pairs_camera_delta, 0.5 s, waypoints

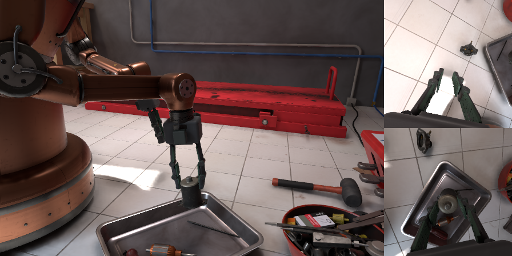R -7 150 765, 11 95 28, 98 -5 -20, 54. L -122 35 1073, 31 94 17, -12 21 -97, 28. Camera 535, 1 -95 -31

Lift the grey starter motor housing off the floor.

R: position x=-8 y=+78 z=-17 rotation rx=+2.0 ry=-5.8 rz=+5.9 grip=-10 | L: position x=+103 y=+66 z=-67 rotation rx=-5.5 ry=+0.1 rz=-12.9
